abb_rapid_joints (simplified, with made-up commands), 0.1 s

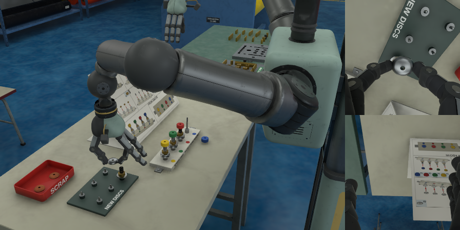R joints -26 146 27 84 -82 49 25, 528 -399 305, 0 0 -100, 0 100 0, 126, tips 0 -75 145, 23 74 147, 0 74 147, -23 74 147. L joints 123 40 -123 104 -75 23 -14, 523 252 109, -3 0 -100, 96 29 -3, 25, tips 0 23 145, 23 -91 139, 0 -20 146, -23 -87 141. Torso joints 672. Base. Camera 89 1028 701, 27 -84 -46, -95 -30 -1
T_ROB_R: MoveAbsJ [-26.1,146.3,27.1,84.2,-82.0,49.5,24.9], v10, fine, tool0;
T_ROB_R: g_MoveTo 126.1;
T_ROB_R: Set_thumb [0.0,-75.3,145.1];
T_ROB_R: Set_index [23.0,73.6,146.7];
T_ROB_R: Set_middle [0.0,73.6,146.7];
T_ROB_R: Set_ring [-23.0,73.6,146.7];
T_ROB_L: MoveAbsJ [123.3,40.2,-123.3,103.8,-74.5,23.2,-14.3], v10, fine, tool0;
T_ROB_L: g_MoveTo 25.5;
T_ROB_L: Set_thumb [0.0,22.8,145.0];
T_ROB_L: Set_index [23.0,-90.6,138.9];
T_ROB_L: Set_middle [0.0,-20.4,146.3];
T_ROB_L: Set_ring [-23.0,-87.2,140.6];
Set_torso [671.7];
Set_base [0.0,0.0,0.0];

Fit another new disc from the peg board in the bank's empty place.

T_ROB_R: MoveAbsJ [-26.1,146.4,27.0,84.0,-82.1,49.6,24.7], v20, fine, tool0;
T_ROB_L: MoveAbsJ [125.5,36.9,-123.7,106.2,-72.4,25.4,-8.8], v200, fine, tool0;
T_ROB_L: g_MoveTo 10.5;
T_ROB_L: Set_thumb [0.0,17.3,143.3];
T_ROB_L: Set_index [23.0,-93.6,136.8];
T_ROB_L: Set_middle [0.0,-13.7,144.0];
T_ROB_L: Set_ring [-23.0,-87.0,140.8];
Set_torso [670.5];
Set_base [0.1,-0.1,0.0];
